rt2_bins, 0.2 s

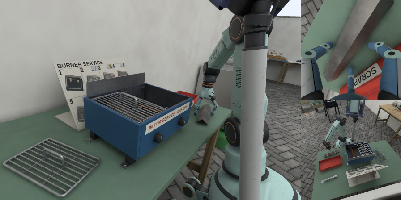R 234 -223 782, -2 1 -100, 97 26 -2, 97, tips 0 -57 147, 48 28 146, -49 29 146. Base. Camera -52 696 1173, 55 -75 -36, -78 -62 10

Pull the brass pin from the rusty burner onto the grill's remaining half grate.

0 128 128 147 128 128 128 113 128 136 128 120 123 128 137 123 128 128 128 128
